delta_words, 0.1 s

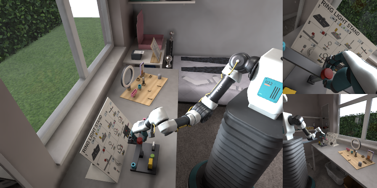R -45 822 618, 0 100 0, -97 0 24, 29, tips 15 25 124, 24 69 126, 6 69 126, -10 40 66, -22 39 60. Base. Camera 1002, -3 63 78, 100 4 0

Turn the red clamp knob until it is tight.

R right 0 close 18t503531488i498486495m500484493r500500498l501500498 B500500500
